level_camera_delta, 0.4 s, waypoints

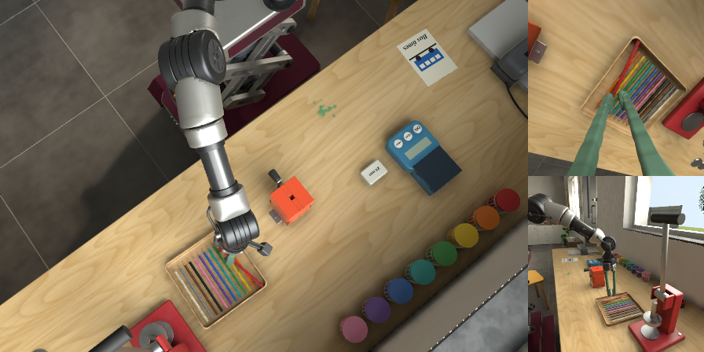R -90 1238 102, -12 98 -13, -8 -14 -99, 9. Camera 1294, 0 97 24, 100 0 0

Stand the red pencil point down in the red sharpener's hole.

R527504474500540471501
